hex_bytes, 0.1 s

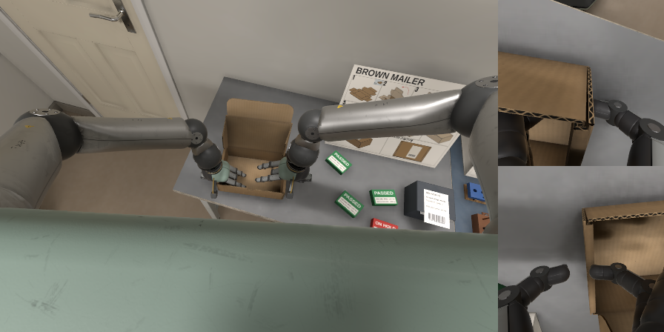R 136 749 292, 0 100 8, -99 -1 15, 21, tips 0 -22 129, 23 103 129, 0 17 128, -23 102 129. L -102 811 313, 6 100 7, -100 5 7, 16, tips 0 17 128, 23 -85 143, 0 -17 130, -23 -81 145. Base. Head 3 66. Camera 822, 0 91 41, 100 0 0

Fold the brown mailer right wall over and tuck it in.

800800800800800800B41800800800800800800800800800800800800800800800800800800CA88007EA8028007A47AA80081280E8007E27F1800800800800800
